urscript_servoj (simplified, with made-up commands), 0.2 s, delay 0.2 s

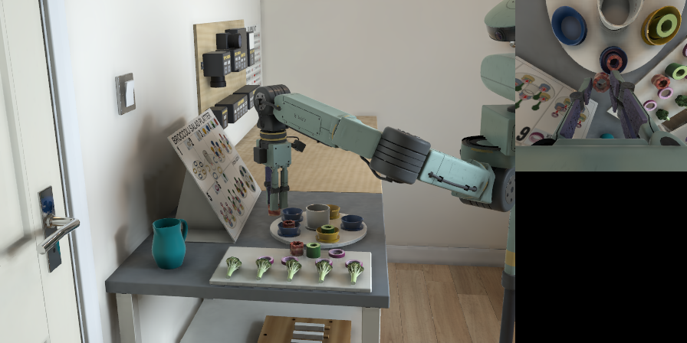R joints -49 110 78 93 69 100 100, 731 -7 97, 1 0 -100, -53 85 0, 29. Torso joints 533. Base. Camera 647 1368 545, 9 -96 -26, -100 -8 -3
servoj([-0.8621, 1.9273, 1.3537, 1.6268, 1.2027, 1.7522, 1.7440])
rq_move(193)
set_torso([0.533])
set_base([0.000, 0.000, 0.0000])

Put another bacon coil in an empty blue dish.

servoj([-0.7588, 1.9439, 1.3525, 1.7459, 1.1610, 1.7029, 1.5249])
rq_move(202)
